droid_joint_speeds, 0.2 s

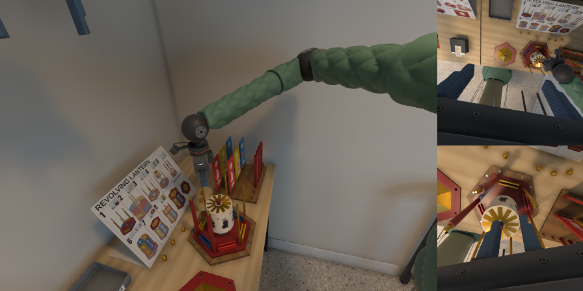R joints 85 63 -101 117 80 -77 23, 669 -333 253, 0 0 -100, 53 -85 0, 30. L joints 120 20 -93 89 -62 97 -110, 738 -66 746, 0 0 -100, 0 -100 0, 110. Torso joints 870. Base. Camera 350 162 710, 39 -79 -48, -92 -39 -9

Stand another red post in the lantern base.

[0.05, 0.43, -0.07, 0.11, 0.01, 0.04, -0.32, 0.72, 0.00, 0.01, 0.00, 0.00, 0.00, 0.00, -0.01, 0.00, -0.005, 0.000, 0.000, 0.00]
